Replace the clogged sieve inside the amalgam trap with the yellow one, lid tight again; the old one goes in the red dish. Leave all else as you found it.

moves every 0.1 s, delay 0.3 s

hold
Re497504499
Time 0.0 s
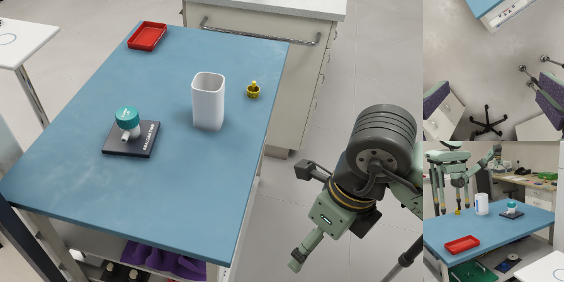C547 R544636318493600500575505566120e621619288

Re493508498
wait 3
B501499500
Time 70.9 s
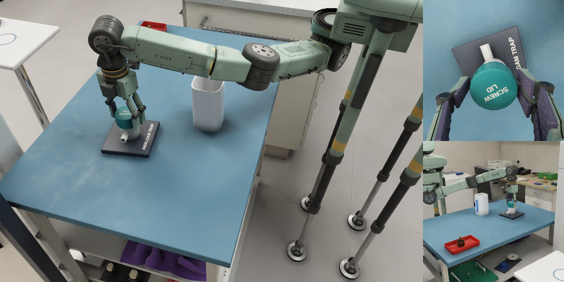C547 R441664427500600500589501455075e528629434

R500477501
R499480500499498504500
R499489499497497508500
R499492498497496511500e522500477
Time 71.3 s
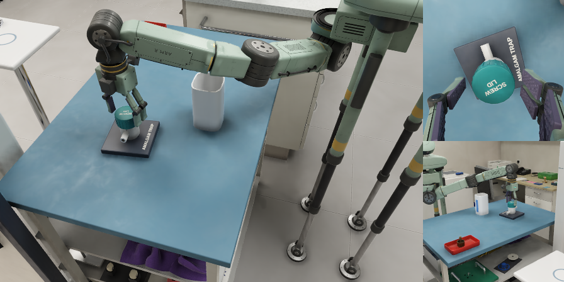C547 R442660427500600500589501454083e527627436

R499489500497496513500e524501476
R500487500497495514500
R500485500496495515500
R500483500496494516500
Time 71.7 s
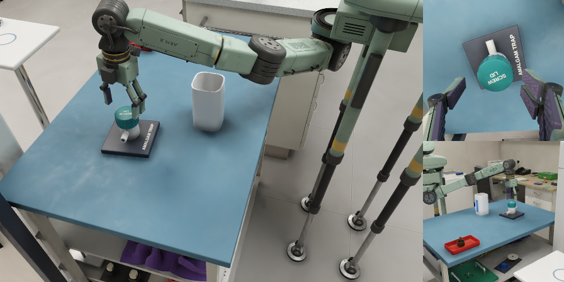C547 R441654427492600497590506457083e532624432

R501482501497494516500
R502482500497495516500
R503482501496495517500
R504483502496494517500
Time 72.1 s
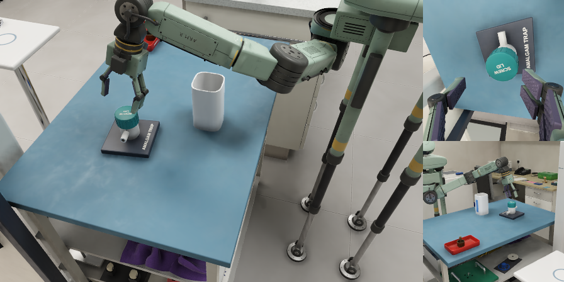C547 R441648427472595491590523462083e543623423

R505484502496494516500
R507486503496495516500
R508488503496495515500
R509492503497495514500
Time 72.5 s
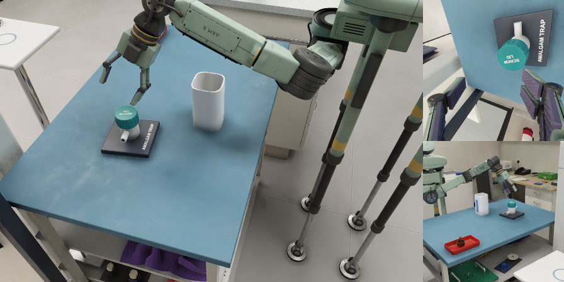C547 R442639427448583481584545469083e555623417

R508495504497496513500
R506497503497496512500
R504498502498497510500
R503500501499498506500
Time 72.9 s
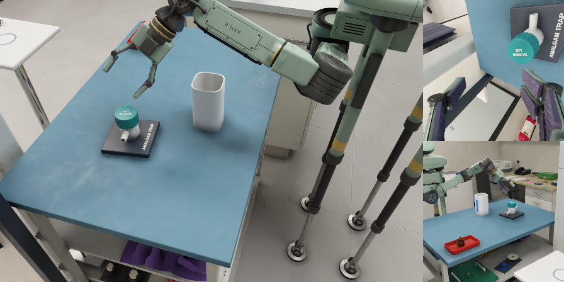C547 R446634428433569472574561472083e565623412

hold
hold
hold
hold
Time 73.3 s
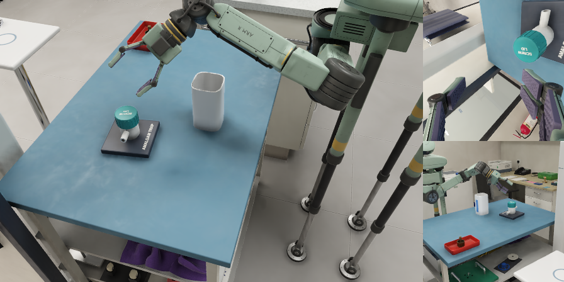C547 R448633430425558468566570473083e571625410

hold
hold
hold
hold
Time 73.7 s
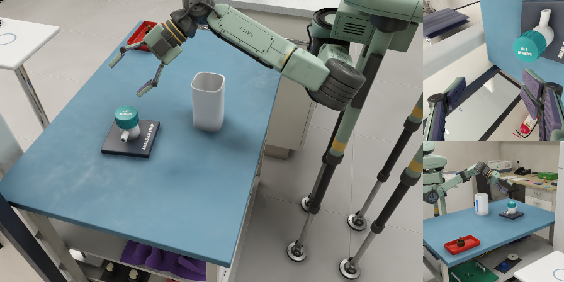C547 R448634430425557467565571473083e571625410

hold
hold
hold
hold
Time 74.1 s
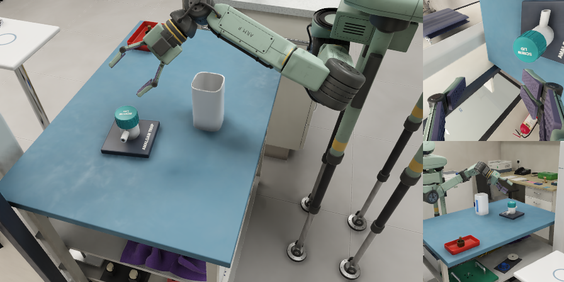C547 R448634430425557467566571473083e571625410

done
